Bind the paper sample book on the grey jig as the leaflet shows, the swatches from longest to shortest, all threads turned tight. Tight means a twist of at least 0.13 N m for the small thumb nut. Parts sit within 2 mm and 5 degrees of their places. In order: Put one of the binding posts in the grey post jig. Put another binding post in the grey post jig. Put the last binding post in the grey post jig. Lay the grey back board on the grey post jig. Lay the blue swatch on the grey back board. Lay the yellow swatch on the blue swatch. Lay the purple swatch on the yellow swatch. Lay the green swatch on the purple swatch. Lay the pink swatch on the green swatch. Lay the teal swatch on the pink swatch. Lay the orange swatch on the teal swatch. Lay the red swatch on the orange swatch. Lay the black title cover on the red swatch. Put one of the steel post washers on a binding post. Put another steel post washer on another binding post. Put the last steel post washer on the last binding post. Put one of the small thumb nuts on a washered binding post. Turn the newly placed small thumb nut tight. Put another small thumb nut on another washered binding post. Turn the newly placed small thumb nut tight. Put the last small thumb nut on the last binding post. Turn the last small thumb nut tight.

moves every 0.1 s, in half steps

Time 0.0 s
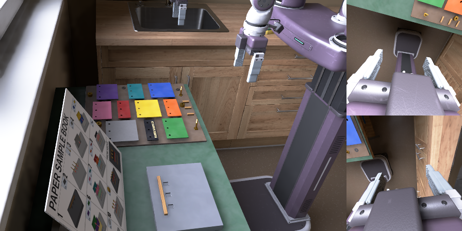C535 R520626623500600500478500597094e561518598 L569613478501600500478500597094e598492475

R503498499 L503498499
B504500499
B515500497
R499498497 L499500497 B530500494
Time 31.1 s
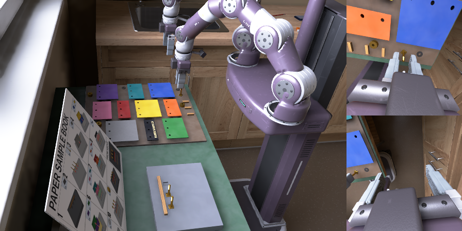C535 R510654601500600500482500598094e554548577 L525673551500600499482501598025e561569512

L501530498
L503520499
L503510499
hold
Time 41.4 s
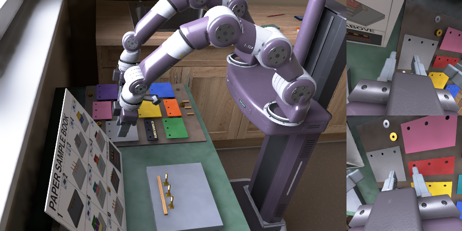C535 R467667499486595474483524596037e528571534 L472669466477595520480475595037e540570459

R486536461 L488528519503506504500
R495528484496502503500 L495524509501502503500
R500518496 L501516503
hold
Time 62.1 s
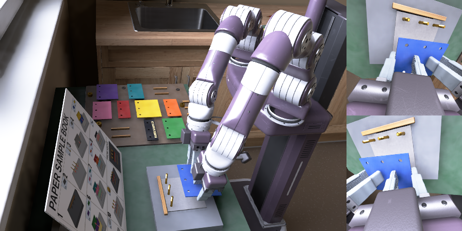C535 R531666422499596472483528595033e558579494 L535667403489597523483475595039e571559424

hold
hold
R489496494498500499500 L494500508503500499500
R480498492497500496500 L482502504504500497500
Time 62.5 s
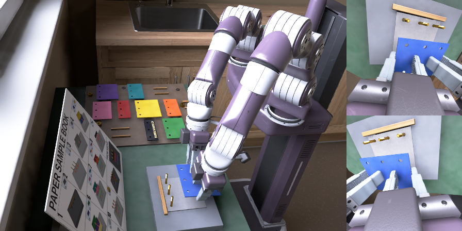C535 R530666422500596472483527595032e558579494 L534667403489597523483475595039e571559424

R467502490498500495500 L470504502504500493500
R461502489497500492500 L463506501505500491500
R463502490497502492500 L465506502504500493500
R469500491 L471504503503500495500
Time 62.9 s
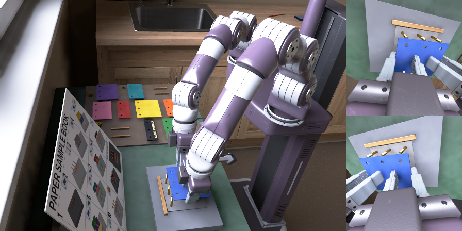C535 R522667421505596473484527595032e552586493 L526669401495597524482475595039e565563423

R481500493 L484504505
R489502494 L492504507
R494502495497500501500 L498506508
R496502495 L498506508
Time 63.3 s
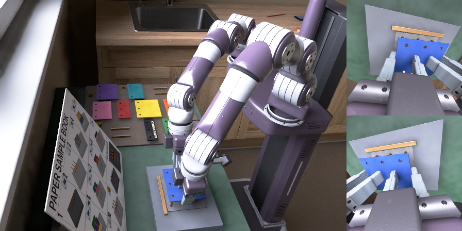C535 R520669420505596473484527595033e550590492 L524670401495597524482475595039e563565422

R497502496 L500506509
R499502497 L502504510
hold
L502500510
R500496496
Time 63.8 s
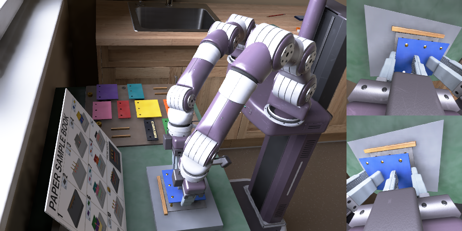C535 R520670420505596473484527595033e550591492 L524671401495597524482475595039e562566422

hold
L502502510
R499502497 L502508510
R499512497 L502516510
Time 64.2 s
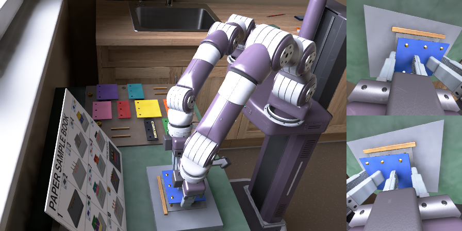C535 R520671420505596473484527595033e550591492 L524672401495597524482475595039e562566422

R500524496 L502526510
R500528496 L502530510
R500522496 L502524510
R500510496 L502516510
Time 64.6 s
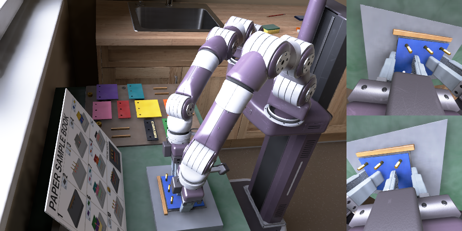C535 R520677420505596473484527595033e550595491 L524678401495597524482475595039e560570420

R499502497
hold
hold
hold
R498494499 L503500506
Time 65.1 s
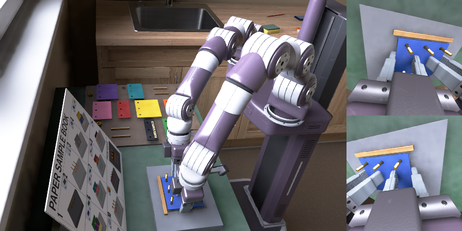C535 R520677420505596473484527595032e549595491 L524678401495597524482475595038e560570420

R499494502 L503500504
R497494505 L504498500
R497492510 L505494496
R498484512 L504484493
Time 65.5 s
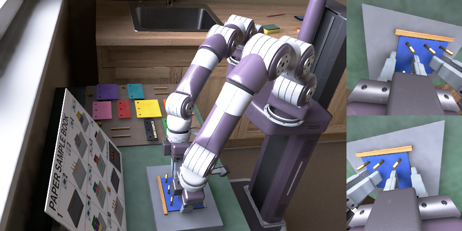C535 R519676421505596472484528595031e549593492 L524678400495597525482474595037e560571419

R498470512 L503470495
R499450511 L502450496
R499438515500500500506 L500438504
R493444530 L496444525
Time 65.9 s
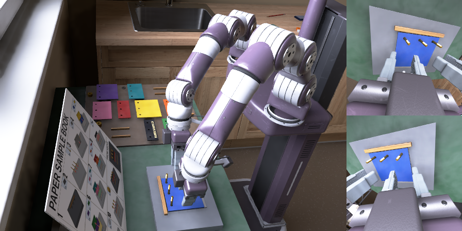C535 R519666424504596472484529595037e550586494 L524667400495597525482474595037e563566421

R488458550 L488458550501500503500
R481482576501500503500 L479480575
R476500595 L476498595501498503500
R473508605501502503500 L473508605500498504500
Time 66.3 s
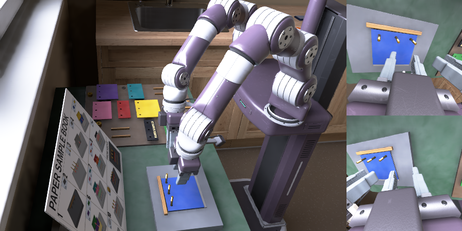C535 R514663440503596471484529594037e549574503 L520665416493597525481474595037e563559430

R474510608503502504500 L473510605500500504500
R474510606502500505500 L472508603500500504500
R474512603 L473508601
R474512603503500504500 L474510603500500504500
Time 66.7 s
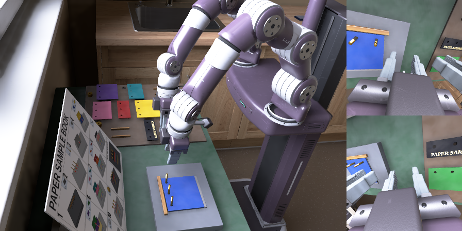C535 R508666462500596471484528594037e546566515 L514667438491597524482475595037e559557441

R473510605503500504500 L473510605502500505500
R473510605503500504500 L473508605502500505500
R472512607502502505500 L472508607500500504500
R473512605 L473510605500500504500
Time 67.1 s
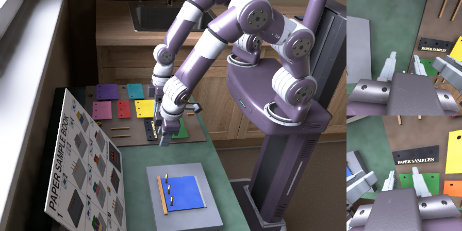C535 R502668485497596472484528595037e544562526 L508670460488597523483475595037e556557453

R474512606503500504500 L471510604502498505500
R473512605503500504500 L471508604502498505500
R473512605503500504500 L472508607502500505500
R473512605502502505500 L471508604502500505500
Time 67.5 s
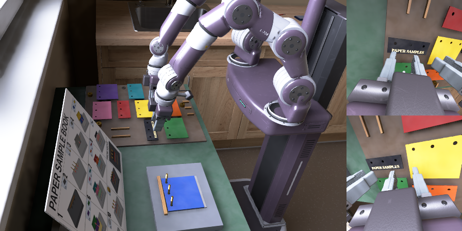C535 R496671507494596472483527595037e541561537 L502672482485596523483475595037e552560465

R474512603 L473508601502500505500
R474510599503500504500 L474508599
R476510591503500504500 L475508593500500504500
R482508570 L479506570
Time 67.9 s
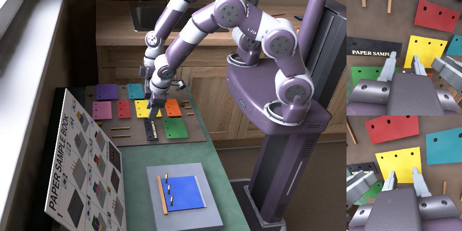C535 R491673527492596472483526595037e538563548 L496674502483596522483475595037e549564477

R490506545 L488502545
R496502521 L494500520503500504500
L500500504
R500498500501500503500
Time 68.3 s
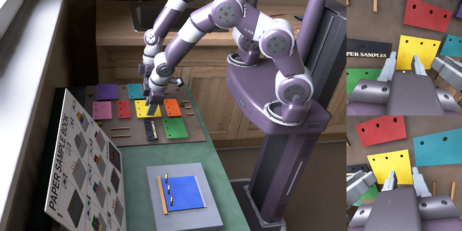C535 R490674531492596473483526595037e537563552 L495675506482596523483474595037e548565481

hold
L500498500
hold
R502506496 L501504503
R503512495 L501512503
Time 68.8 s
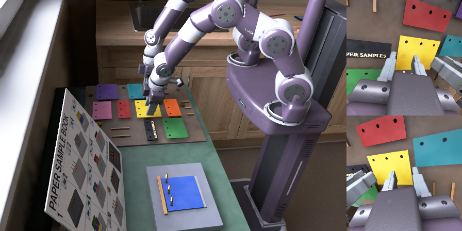C535 R490674531491596473482525595037e537564552 L495675507482596523483474595037e548565481

R502522492500502500500 L502522505501500498500
R500526491 L500528509
R501524494 L501524507
R503516495 L502516505
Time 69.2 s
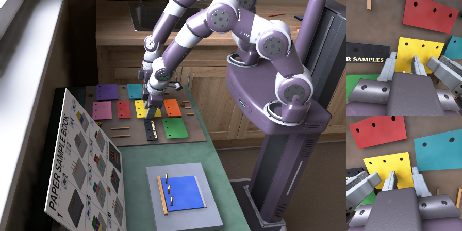C535 R489680530491596473483525595037e534567550 L494680508483596523483474595037e545570482

R505506496 L503508504
R505500496 L502502505
R503498495
R503498495 L500498504
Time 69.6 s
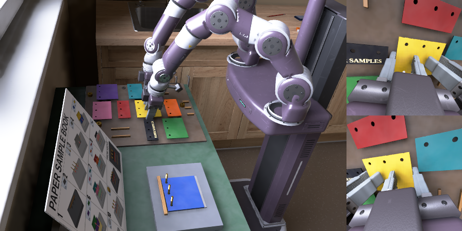C535 R490681529491596473483525595038e534568550 L495682509483596523483474595038e545571483

R503496495 L500494504
R503490495497500501500 L501488503
R506476489 L502476496
R508466480 L506466488
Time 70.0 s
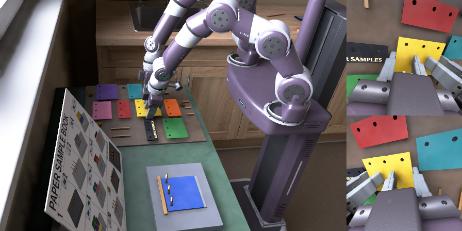C535 R490679528490596473483526595038e535566550 L495680509483596523483474595038e546569483

R519466454 L517466462
R531472426 L529472434
R539480407 L537480415
R542486398e515494472 L541486407e519472447
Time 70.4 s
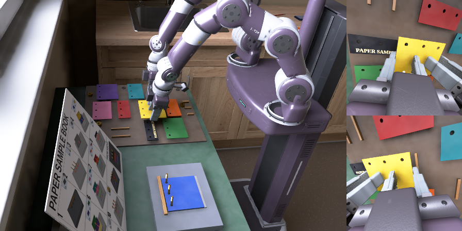C535 R495673516490596473483525595038e540562543 L500674496482596523483474595038e550562475

R544488392 L544490401500500500500
R545486391 L545490400
R547488391 L544490401
R546486393 L543490403
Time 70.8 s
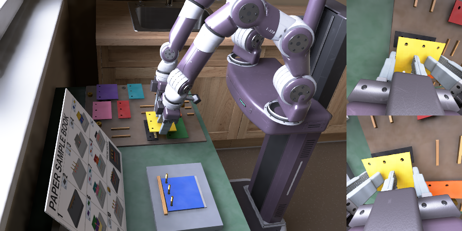C535 R504671494490596473484525596038e545560531 L509672474482596523483474595038e556558462

R545486395 L544492406
R544486392496498498500 L545492404
R544488392 L545490404
R543486394 L542490405
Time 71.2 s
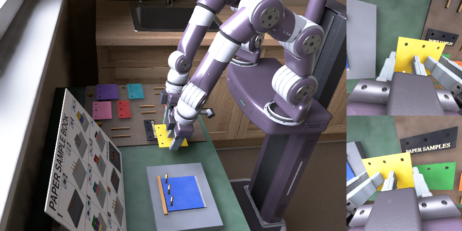C535 R513669472490596474483524596038e550561519 L518670453482596524483473595038e563555450

R544486392 L544492406
R545486391 L546492402
R545486391 L545490404
R546486393 L543490408498500499500
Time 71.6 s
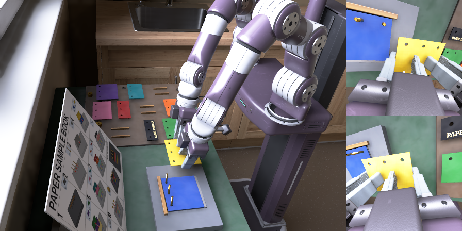C535 R522667450490596474483524596038e556565507 L526668431482595524483473595038e569555439

R545486395 L544492410
R542484396 L543490412
R539486403 L539492416
R531490415 L530496430
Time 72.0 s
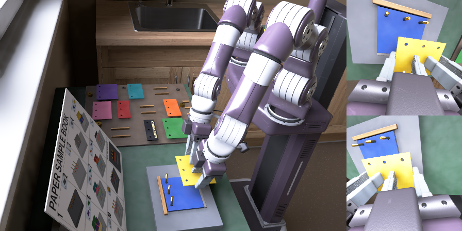C535 R530665430490596474483524596038e561572497 L535666411482596523483474595038e574556430

R515496440 L514500455
R500498466 L498504481
R493498483 L492504498
R493498492 L493504505
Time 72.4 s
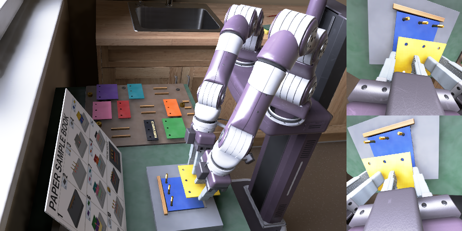C535 R531666422491596474483524596039e561577493 L535667403482596522483475595039e574558425

R497498494
hold
L502498510
hold
R501494494 L500498509
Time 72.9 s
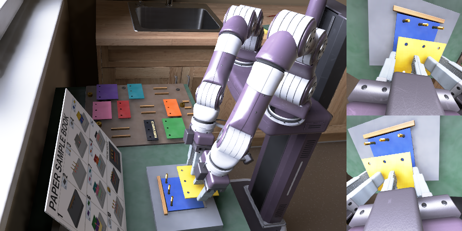C535 R530666422491596474483525595039e560578493 L534667403482596522483475595039e573559425

R493494492 L492500507
R482496491496500498500 L481500506
R470496489 L470502505
R462498487 L462502503503500499500
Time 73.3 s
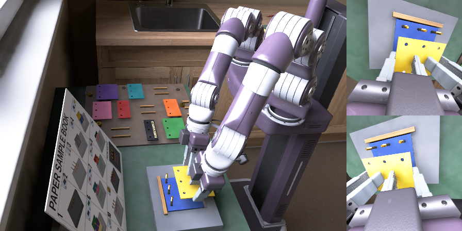C535 R527666421491596474484524596039e558580492 L530668402482596522483475595039e571560425

R466498487 L467502503
R474498489 L475502505
R484498492 L483504507504500500500
R490500493 L491504509
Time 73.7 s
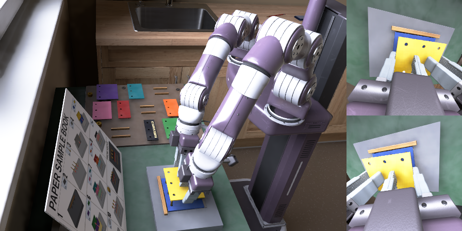C535 R520667420492596474483524596039e555585492 L524668401483596522483475595039e567563424

R495500493 L496506507
R499502493 L500506509
R501502494 L502506510
R503500495 L502504510
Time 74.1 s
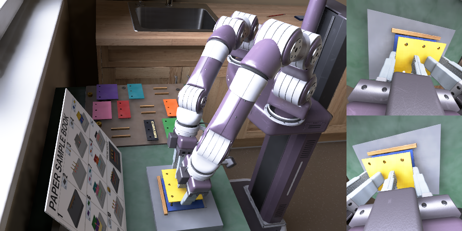C535 R519669420492596474483525596039e554586491 L524670401483596522483475595039e567564423

R503498495 L502502510
L503502511503500499500
L503500511
hold
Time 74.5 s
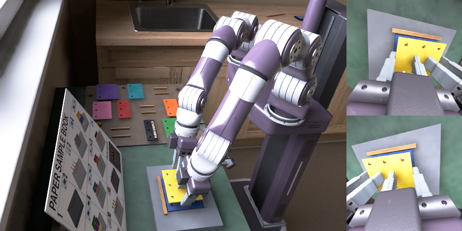C535 R520669420492596474483525596039e554586491 L524670401483596522482475595039e567564423

L502500510
R503502495 L502508510
R503510495 L502516510
R501520494 L502524510
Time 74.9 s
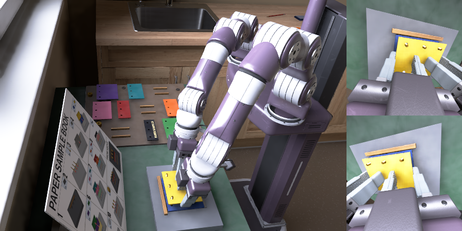C535 R520671420492596474483525596039e554587491 L524673401483596522482475595039e566565422

R501524494 L502528510
R503518495 L502522510
R503510495 L503514511
hold
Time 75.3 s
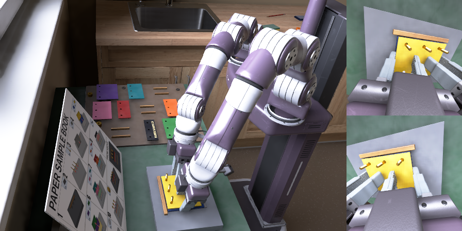C535 R520676420492596474483524596039e553590490 L524677401483596522483475595039e565568421

hold
L502500510
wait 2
R502496496 L503500506
R500494500 L503500504
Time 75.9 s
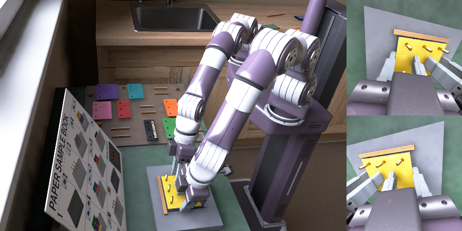C535 R520676420492596473483525595038e553590490 L524677401483596522483475595038e565568421

R500492504498500499500 L503498499
R500490509 L505494496
R498484512 L505484491
R498470512 L504470493
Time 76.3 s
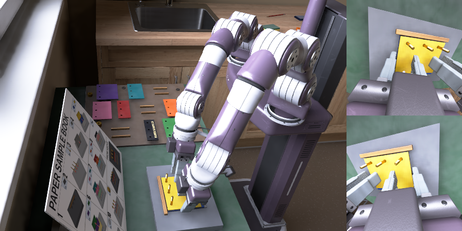C535 R519673421492596473483525595037e553588491 L524675399483596523482474595037e565568420

R499448511 L501450498
R499436515500500500507 L499436506500500500494
R489442530 L489442526499500502500
R474460550499500502500 L475458548
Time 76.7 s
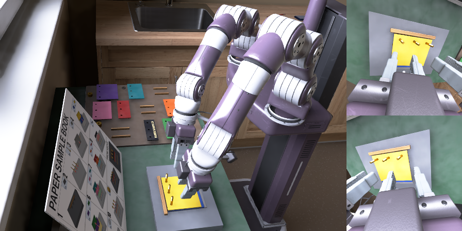C535 R517662426492596472483526595044e554579496 L522664402482596522483474595031e568561425

R460484574501500503500 L459480571501500503500
R451498591501500503500 L449498591502498505500
R447506599501502503500 L447506599
R448508597501502503500 L448506597500500504500
